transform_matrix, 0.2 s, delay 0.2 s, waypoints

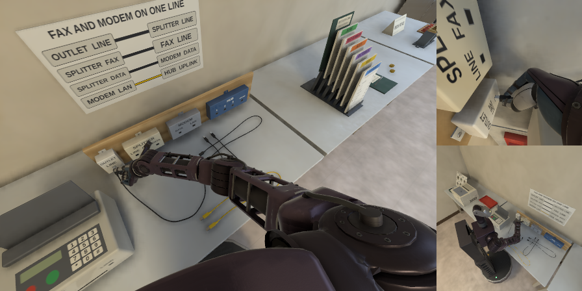R 520 239 58, 44 89 -9, -14 -3 -99, 0, tips 10 31 104, 14 48 106, 6 38 52, -9 36 47, -19 36 43. Base. Head -19 55. Camera 118 -24 655, 54 -18 -82, -32 -95 0
matrix: 0.885 -0.141 0.443 0.520 -0.451 -0.028 0.892 0.239 -0.113 -0.990 -0.089 0.058; gripper: 0.000; thumb: 0.010 0.031 0.104; index: 0.014 0.048 0.106; middle: 0.006 0.038 0.052; ring: -0.009 0.036 0.047; little: -0.019 0.036 0.043
base: 0.000 0.000 0.000
head: -0.327 0.964

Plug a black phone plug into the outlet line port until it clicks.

matrix: 0.883 -0.159 0.442 0.525 -0.452 -0.031 0.892 0.241 -0.128 -0.987 -0.099 0.060; thumb: 0.015 0.049 0.097; index: 0.017 0.027 0.098; middle: 0.005 0.038 0.053; little: -0.018 0.036 0.043
